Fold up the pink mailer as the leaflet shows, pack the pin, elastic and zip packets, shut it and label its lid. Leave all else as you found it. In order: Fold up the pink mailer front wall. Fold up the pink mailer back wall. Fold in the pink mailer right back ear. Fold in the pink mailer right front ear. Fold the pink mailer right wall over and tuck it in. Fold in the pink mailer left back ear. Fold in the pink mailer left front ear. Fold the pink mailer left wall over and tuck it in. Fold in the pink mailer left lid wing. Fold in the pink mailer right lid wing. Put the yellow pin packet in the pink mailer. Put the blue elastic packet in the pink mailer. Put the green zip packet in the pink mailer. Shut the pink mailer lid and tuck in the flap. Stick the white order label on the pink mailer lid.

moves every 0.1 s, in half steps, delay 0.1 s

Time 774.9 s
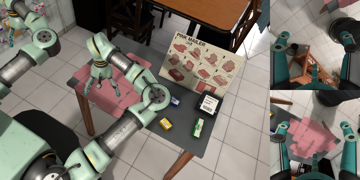C552 R477672386500600500414500551142t500418647i571541647m429541647e526625338 L375666451500600500586500449142t500582647i571459647m429459647e422628404

hold
hold
hold
hold
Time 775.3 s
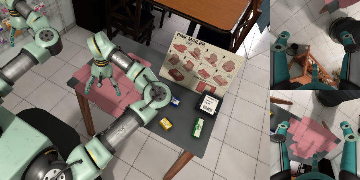C552 R477672387500600500414500551142t500418647i571541647m429541647e526625338 L375666452500600500586500449142t500582647i571459647m429459647e422628405

hold
hold
hold
hold
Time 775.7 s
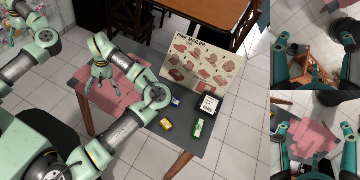C552 R477672387500600500414500551142t500418647i571541647m429541647e526625338 L375666452500600500586500449142t500582647i571459647m429459647e422628404

hold
hold
R500498498
L498496500502500502500
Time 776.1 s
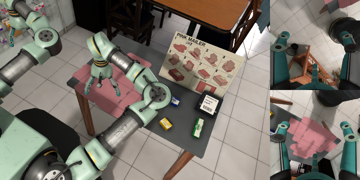C552 R477672387500600500414500551142t500418647i571541647m429541647e526625338 L375666452500600500586500449142t500582647i571459647m429459647e422628404

L494496503
L490494505504500504500
L489492507506502505500
L485490511509502507500e497520506
